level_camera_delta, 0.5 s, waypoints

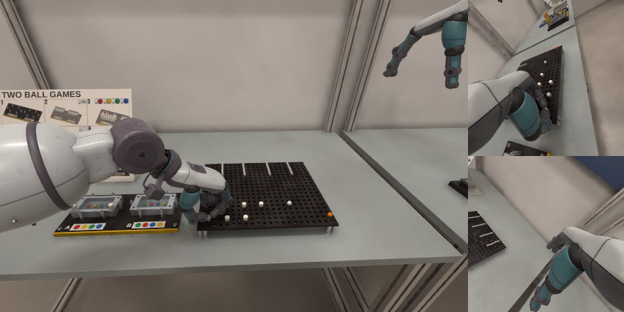R 455 108 565, 0 100 0, -39 0 92, 119, tips 21 -14 152, 30 130 154, 6 130 155. L -62 404 380, 0 100 -1, -86 0 -51, 0, tips 24 -44 133, 27 -70 136, 9 -55 86. Base. Head -23 31. Camera 1245, 0 52 86, 100 0 0

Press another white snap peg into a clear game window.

R500500500t500500500 L476461509t501496499i501505497m500500496 B500500500
